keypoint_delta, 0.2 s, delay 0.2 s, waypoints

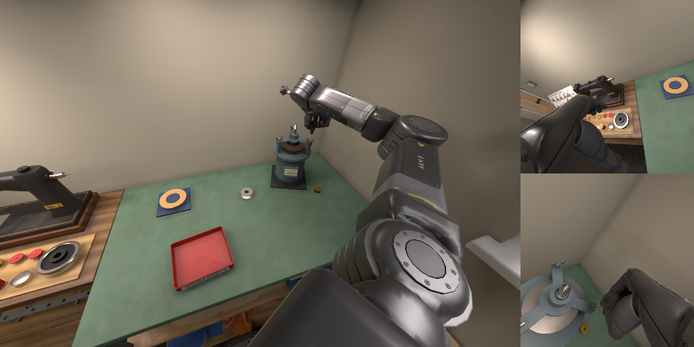R 215 352 672, 6 100 7, 74 -9 66, 0, tips 21 44 80, 18 47 124, 6 43 75, -10 40 66, -23 39 60. L -477 232 197, 0 100 0, 69 0 -72, 96, tips 15 12 123, 21 -106 124, 4 -106 125, -13 -107 122, -28 -104 102. Base. Head -44 40. Camera 650, 0 65 76, 100 -1 0

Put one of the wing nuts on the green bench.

R507507515489500483483504489t500500501i500501500m500501501r500500500l500500500 L500500500500501499500501499 B500500500
